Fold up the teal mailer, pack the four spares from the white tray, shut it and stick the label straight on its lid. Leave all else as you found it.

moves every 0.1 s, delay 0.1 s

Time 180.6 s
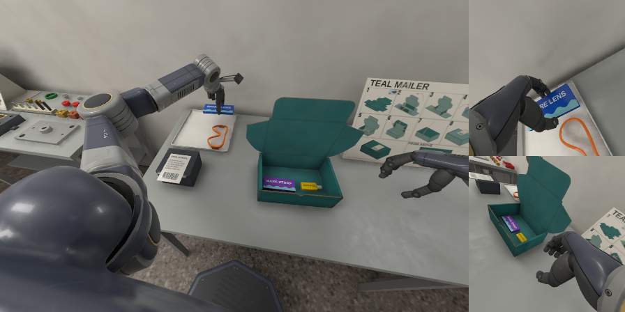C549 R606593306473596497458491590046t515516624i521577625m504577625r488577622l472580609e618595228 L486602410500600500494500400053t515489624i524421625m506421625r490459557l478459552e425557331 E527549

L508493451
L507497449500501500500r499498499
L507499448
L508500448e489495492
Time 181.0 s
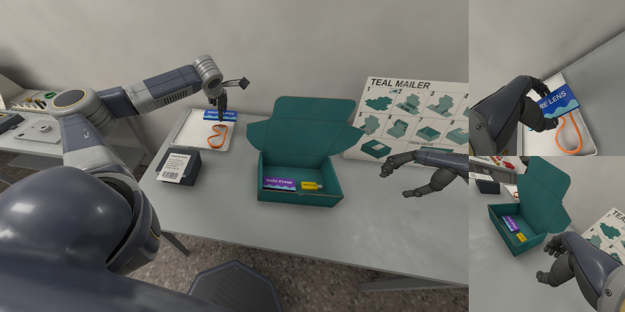C549 R606592306473596497458491590046t515516624i521577625m504577625r488577622l472580609e618595229 L490599388500600501493501400053t515489624i524421625m506421625r490457556l478458551e417554326 E527549

L508501448e490495493
L507501448e494496495
L508500448e496496497
L508500448e500497500
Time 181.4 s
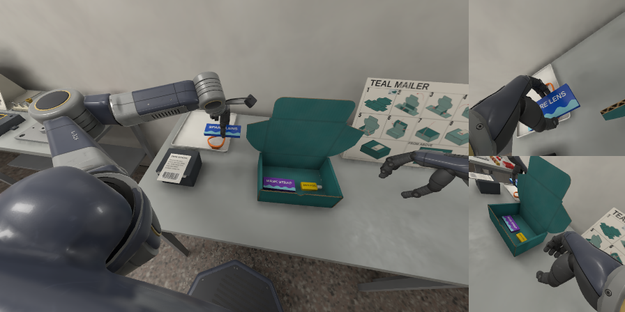C549 R606592306473596497458491590046t515516624i521577625m504577625r488577622l472580609e618595229 L493600366500600501493501400053t515489624i524421625m506421625r490457556l478458551e413552323 E527549

L508500448e504497503
L508500448499501500500e506495505
L509501448e513495509
L511500449e522496515
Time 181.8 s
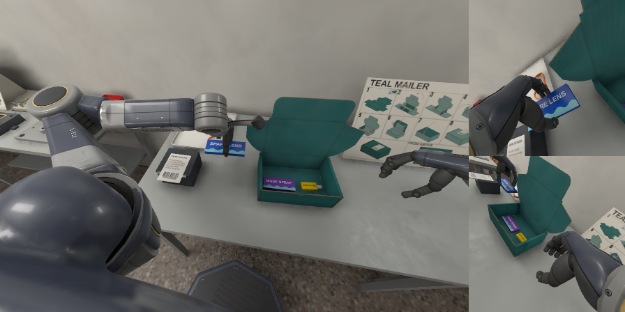C549 R606592306473596497458491590046t515516624i521577625m504577625r488577622l472580609e618595229 L496600343500600501492501400053t515489624i524421625m506421625r490457556l478458551e416550325 E527549

L520500456e537495523
L534500466499501500500e555483526
L545500478e565475522
L550500489e563485517
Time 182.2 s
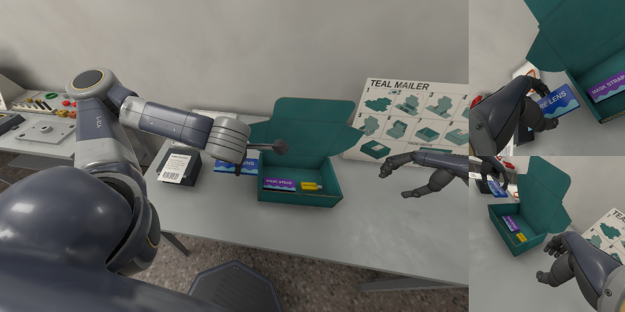C549 R606592306473596497458491590046t515516624i521577625m504577625r488577622l472580609e618595229 L510601328500600501492501400053t515489624i524421625m506421625r490457556l478458551e438543335 E527549

L551499496e558498512
L551499498500501500500e554501507
L550500498e552501502
L551500497500501499500e550503498
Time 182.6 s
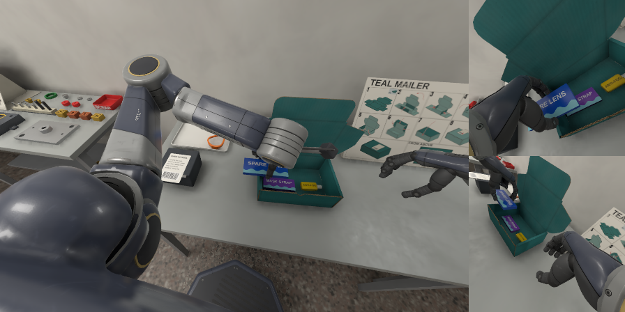C549 R606592306473596497458491590046t515516624i521577625m504577625r488577622l472580609e618595229 L533600327499600500491500400053t515489624i524421625m506421625r490457556l478458551e463542338 E527549

L550503497e545505496
L548509497500501499500e544508493
L536510497
L516505498
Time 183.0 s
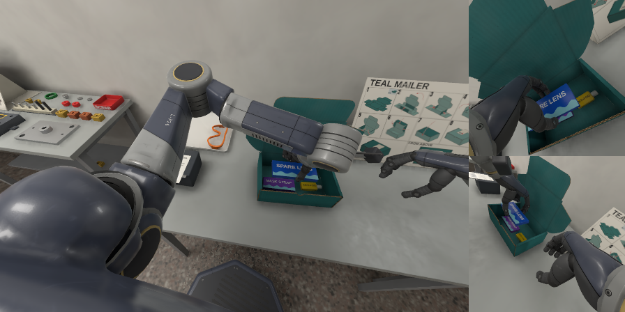C549 R606592306473596497458491590046t515516624i521577625m504577625r488577622l472580609e617595229 L552603325499600500490500401053t515489624i524421625m506421625r490457556l478458551e479544336 E527549

hold
hold
hold
hold
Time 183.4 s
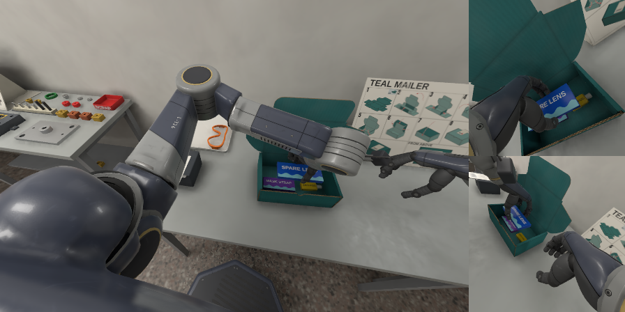C549 R606592306473596497458491590046t515516624i521577625m504577625r488577622l472580609e618595229 L554604325500600500490500401053t515489624i524421625m506421625r490457556l478458551e483546335 E527549

L499512500
L498525500
L498530500e503516501
L498528500e502514501
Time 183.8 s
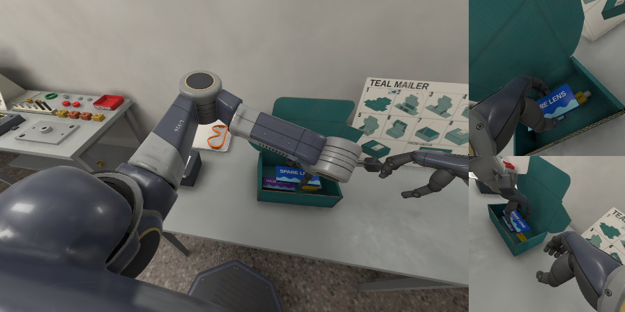C549 R606592306473596497458491590046t515516624i521577625m504577625r488577622l472580609e617595229 L554613325500600500490500401053t515489624i524421625m506421625r490457556l478458551e483550336 E527549

L499522500e501510501
L499515499
L499509500
L499505500
